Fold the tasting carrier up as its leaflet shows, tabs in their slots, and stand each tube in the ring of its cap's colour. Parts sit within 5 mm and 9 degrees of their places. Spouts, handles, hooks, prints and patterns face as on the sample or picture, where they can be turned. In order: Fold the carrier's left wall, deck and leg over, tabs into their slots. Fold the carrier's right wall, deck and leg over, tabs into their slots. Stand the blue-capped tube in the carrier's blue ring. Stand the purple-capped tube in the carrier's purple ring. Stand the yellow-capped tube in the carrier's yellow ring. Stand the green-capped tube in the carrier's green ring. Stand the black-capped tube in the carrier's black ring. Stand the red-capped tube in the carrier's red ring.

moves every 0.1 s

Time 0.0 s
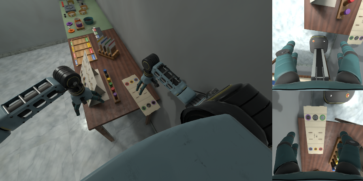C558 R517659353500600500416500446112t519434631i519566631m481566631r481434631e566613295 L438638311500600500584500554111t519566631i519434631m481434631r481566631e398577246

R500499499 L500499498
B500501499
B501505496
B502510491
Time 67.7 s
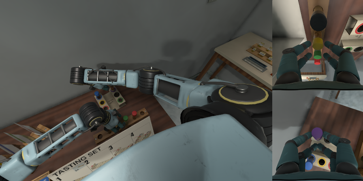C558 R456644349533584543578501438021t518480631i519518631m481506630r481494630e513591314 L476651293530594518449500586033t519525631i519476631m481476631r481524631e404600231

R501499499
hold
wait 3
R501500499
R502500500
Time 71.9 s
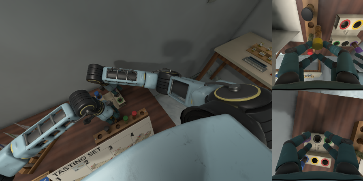C558 R471645342522593530565509424033t519476631i519525631m481524631r481476631e532598317 L470639301528594520441500581020t519518630i519481631m481493627r481505626e402596234

R533500477491515515500 L463498548500483500500t500489497i500518493m500504499r500497499
R527500473490515516500e543517487 L462500548500483501500t500490497i500517494m500503499r500498499
R522500469490514516500 L462501547501483501500m500502499
R518500465490514516500 L463501546501483501500t500491497i500515495m500501499r500499500
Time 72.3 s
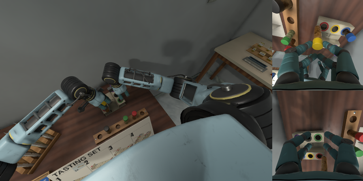C558 R479645332507598517549511413033t519476631i519525631m481524631r481475631e548604314 L457639318524594525427501568021t519519631i519481631m481493627r481506627e403593239

R514501463491514515500 L466501544501484500500i500514495r500500501
R510501461490515515500 L472501536501487500500t500492498m500499500
R506501458490515516500 L479500526501490501500i500513495
R503500456490514516500 L488500514501494501500i500513496r500500499
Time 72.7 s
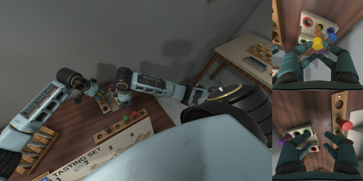C558 R482645318490599506531509405033t519476631i519525631m481524631r481475631e560608306 L447639330520594528418501557021t519519631i519481631m481491627r481507628e406591244

R501500454491514516500 Lt500493498i500512496r500501500
R498500454491513516500e524510470 Lm500499501r500502500
R497501455492513515500 Li500511497
R497501463493510512500
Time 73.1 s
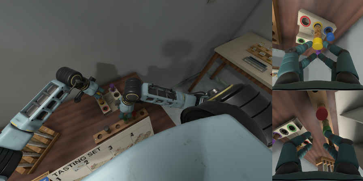C558 R481645305474597500516504401033t519476631i519525631m481524631r481475631e569612297 L446639331519594529417500555021t519519631i519481631m481491628r481508628e406591245

R497500472494508509500 Li500512496
R498500484
R499500492
hold
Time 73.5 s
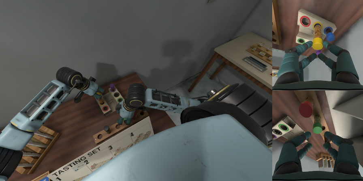C558 R480646298466594497509500400033t519476631i519525631m481524631r481475631e573613292 L446639331519594529417500555021t519519631i519481631m481490628r481508628e406591245

L500499499
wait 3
R500502499 L500504499
R500506499 L500510499
R500511499 L500518498
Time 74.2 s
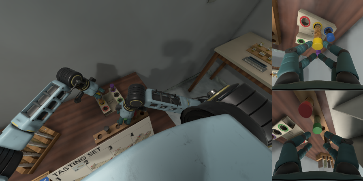C558 R480646298466594497509500400033t519476631i519525631m481524631r481475631e573613292 L446641331519594529417500555021t519519631i519481631m481490628r481508628e407591245

R500513499 L500524498
R500512499 L500527499
R500510499 L500527499
R500506499 L500518499
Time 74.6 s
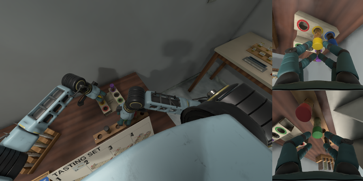C558 R480651298466594496509500400033t519476631i519525631m481524631r481475631e574613291 L446649331519594528417500555021t519519631i519481631m481490628r481508628e409594244

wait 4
R500500499
hold
R499500499
L499499499
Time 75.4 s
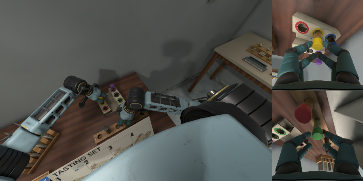C558 R480652298466594497509500400033t519476631i519525631m481524631r481475631e574613291 L446652331519594529417500555021t519519631i519481631m481490628r481508628e409595244

hold
hold
hold
R500499499t500505500i500495500m500495500r500506500 Lt500495499i500509497
L500497499t500498500i500503499
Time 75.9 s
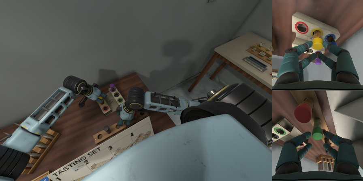C558 R480652298466594497509500400031t519477631i519524631m481523631r481476631e573613291 L446652331519594529417500555022t519519631i519481631m481490628r481508628e409594244

R500498499t500505500i500495500 L500489499t500501500i500499500m500499500r500501500
R500497499t500502500i500498500r500501500 L500481496t500503500i500497500m500497500r500503500
R500492499t500506498i500490497m500491497r500510497 L501479481t500505500i500495500m500494501r500506501
R500484499t500512495i500480492m500482493r500519492 L501481463500501500500t500505500i500495500m500490502r500511502
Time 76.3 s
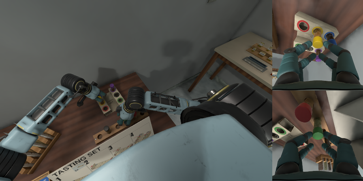C558 R480651298466594496509500400023t519481631i519520631m481518630r481482631e573613291 L446647330519594529417500555028t519522631i519478631m481488629r481511628e407593243

R499472502t500516493i500474488m500477489r500524488e493501506 L502489446t500502500i500497500m500490502r500511503
R497464507500499500500t500515494i500476490m500484493r500516492e488501510 L504495436m500492502r500509502
R492469522500498500500m500491496r500509496 L512501433m500494501r500506501
R487481539500496500500t500514495i500478491m500492497r500508497 L522502435499501500500
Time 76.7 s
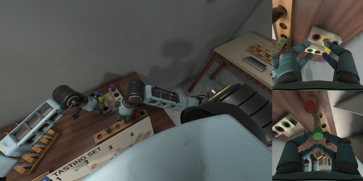C557 R479641301466594496510500401020t519482630i519519631m481506626r481495626e570613295 L448644311519594529417499556033t519525631i519475631m481478631r481522630e398595229

R483493552500495500500t500513496i500479492m500493497r500507497 L531503440
R482498557500494501500t500512496i500480492m500494497r500506497 L536502447
R482500556501494501500t500511496i500481493m500495498r500505498e475493523 L533502458499501499500
R484500552501495501500t500510497i500483494m500496499r500504499e475493520 L527501469
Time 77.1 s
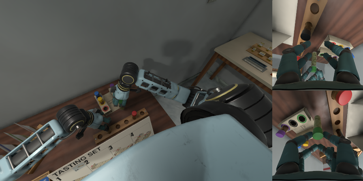C558 R473639319466594493517499401021t519482630i519519631m481507627r481495627e562610303 L458645292519594529417499556033t519525631i519475631m481476631r481524631e397599220

R487501541501496500500i500484494m500497499r500503499 L517501481r500501501
R491501530501497500500t500509497i500485495m500498499r500502499
R495500517i500486495m500499499r500501499
Rt500508498i500487496m500499500
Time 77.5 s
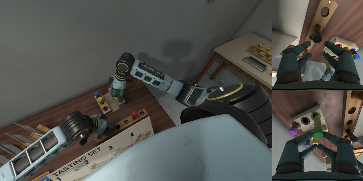C558 R469639331466594492521499402021t519482630i519519631m481507627r481494627e556608308 L462645288519594528418500557033t519525631i519475631m481476631r481525631e398600219

Rt500507498i500488496m500501500r500499500
hold
R500500499
hold
Rt500508498i500487496m500499500r500501500
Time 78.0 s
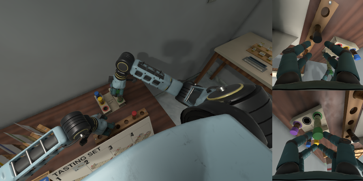C558 R469639332466594493521500402021t519482631i519519631m481508627r481493627e556608308 L462645288520594528418500557033t519525631i519475631m481476631r481525631e398600219

R501501499 L500500499
R501504499 L500502499
R501508500 L501505499
R501511500t500507498i500489497m500501501r500499501 L501508499500501500500
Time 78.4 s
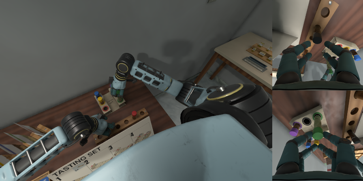C558 R469641332466594493521500402021t519482631i519520631m481508628r481493627e556608308 L462646288519594528418500557033t519525631i519475631m481476631r481525631e398600219

R501515499t500506498i500490497m500502501r500498501 L501510499
R501521499t500505498i500491497m500503501r500497501 L500511499
R500524499t500504499i500492498m500503501r500497501 L500510499
R500523499 L500508499
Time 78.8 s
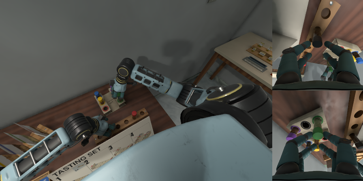C558 R469648332466594493521500402022t519481631i519520631m481511629r481490629e557609306 L462650288520594528418500557033t519525631i519475631m481476631r481525631e398601218

R500518499t500506498i500490497m500499500r500501500 L501506499
Ri500489497m500498499r500502499
Ri500490497
L500500499
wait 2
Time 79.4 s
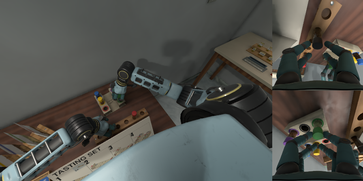C558 R469652332466594493521500402022t519482631i519520631m481509628r481492628e557610305 L463651288520594528418500557033t519525631i519475631m481476631r481525631e399601217

Rt500507498i500489496
Rm500499500r500501500
R501499499
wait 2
Rt500504499i500493498 Lt500494500i500506500m500505501r500494500
R500497499t500501500i500499500 L500499499m500505501
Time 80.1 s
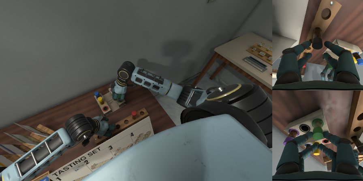C558 R469652332466594493521500402021t519482631i519520631m481509628r481493628e557610305 L462651288520594528418500557033t519524631i519475631m481476631r481525631e399601217

R500489499t500498500i500502500m500502500r500498500 Lt500494500i500506500m500505500r500494500
R502481497500499500500t500496500i500504500m500504500r500496500 L500497499t500497499i500505499m500504499r500495499
R512478485500495500500t500494500i500506500m500510501r500489501 L501491499t500492496i500513495m500512495r500488495
R524482471500491500500t500496500i500504500m500511502r500488502e524498494 L501482500t500487495i500521491m500519492r500481492
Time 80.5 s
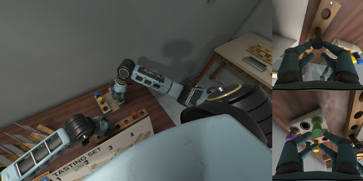C558 R470647331466594492523500403030t519477631i519524631m481513628r481488628e558609306 L462651288520594528418500557022t519519631i519480631m481484630r481515630e399601217

R535489457500487500500i500501500m500510502r500489502e536498487 L501470503i500520492m500515494r500485494
R541496450500485500500m500507502r500492502 L500463510t500487496i500520492m500510496r500490496
R542501448500484499500m500505501 L500469528t500488496i500519493m500505498r500495498
R541503450499484499500m500503501 L499481545t500489497i500517494m500504499r500497499e510491538
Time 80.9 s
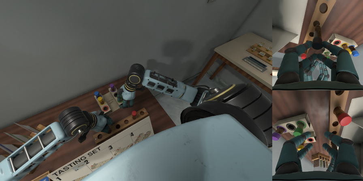C557 R482645316468594488538501407033t519475631i519525631m481523630r481477630e572608302 L462640292520594528418500557020t519518630i519481631m481493627r481506627e398599223

R533503458499486499500 L499492558500499500500t500491497i500516494m500502499r500499499
R525502468499490500500 L498497562i500514495m500501500r500499500
R515501480499494500500 L498499563t500493498i500512496m500499501r500501501
L498500563i500511496m500498501r500502501
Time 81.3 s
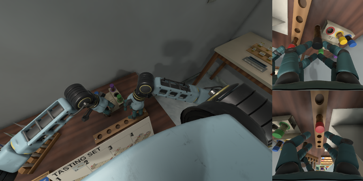C558 R492645304470594484549501413033t519475631i519525631m481524631r481476631e583603298 L462638312520594527418501557021t519518631i519481631m481493627r481507627e404596237

L499500563501499500500t500494499i500511497m500498501
L502500562i500510497m500497500r500502500
L509501559t500495499i500509498m500497501r500503501
L516501553i500508498m500497501r500503501
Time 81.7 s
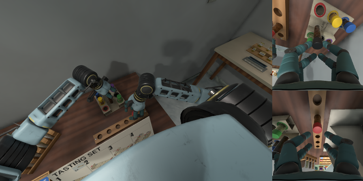C558 R493645303470594483550500414033t519475631i519525631m481524631r481476631e584603298 L462639334520594527417501556022t519519631i519480631m481490628r481509628e415591251

L518502541501499501500t500496498i500507498m500497501r500503501
L515501529m500497501r500503501
L509501516t500496499i500506498
Lt500494498i500510496m500502499r500498499
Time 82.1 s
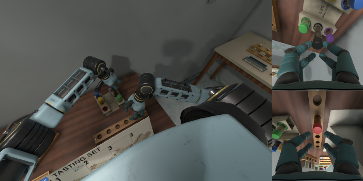C558 R492645303470594483550500414033t519475631i519525631m481524631r481476631e583603297 L468639346519594527417501556022t519519631i519480631m481487629r481512629e427586260

Lt500491497i500515495m500508497r500493497
Lt500490497i500515495r500492497
L500500498501500500500t500490497i500516495m500506498
Li500515495
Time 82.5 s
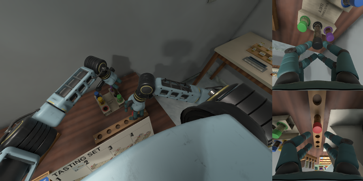C558 R493645303470594483550500414033t519475631i519525631m481524631r481476631e583603298 L468639346519594528417500556021t519518631i519481631m481493627r481507627e427586260

Lt500492497i500514495m500501500r500499500
Lt500493498i500512496m500498501r500502501
R499501499 L499502498t500494498i500510497m500497501r500503501
R499504499 L499506498t500494499
